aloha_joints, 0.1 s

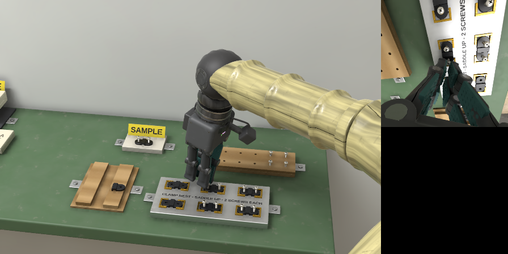R joints 103 27 74 87 -73 -72 -25, 832 -6 845, 2 17 -99, -99 16 0, 6. Torso joints 497. Camera -6 -358 1533, 77 34 -54, 41 -91 0
[1.803, 0.467, 1.283, 1.514, -1.275, -1.251, -0.430, 0.06, 0.497]

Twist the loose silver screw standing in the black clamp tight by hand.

[1.839, 0.463, 1.235, 1.534, -1.303, -1.202, -0.061, 0.00, 0.495]
